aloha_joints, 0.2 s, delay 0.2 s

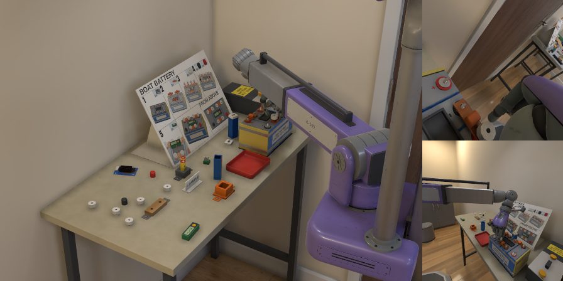R joints 39 89 214 -31 -111 122, 486 -478 138, 0 0 -100, -97 -24 0, 10, tips 14 26 122, 15 69 123, 7 32 70, -8 29 66, -16 31 57. Torso joints 697. Base. Camera -220 1504 1245, 37 -78 -50, -90 -44 0
[0.680, 1.560, 0.214, -0.537, -1.934, 2.122, 0.11, 0.014, 0.026, 0.122, 0.015, 0.069, 0.123, 0.007, 0.032, 0.070, -0.008, 0.029, 0.066, -0.016, 0.031, 0.057, 0.697, 0.000, 0.000, 0.000]

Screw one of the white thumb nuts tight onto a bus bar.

[0.668, 1.560, 0.115, -0.638, -1.420, 1.390, 0.12, 0.014, 0.026, 0.122, 0.014, 0.070, 0.123, 0.006, 0.034, 0.081, -0.008, 0.031, 0.074, -0.018, 0.032, 0.066, 0.697, 0.000, 0.000, 0.000]
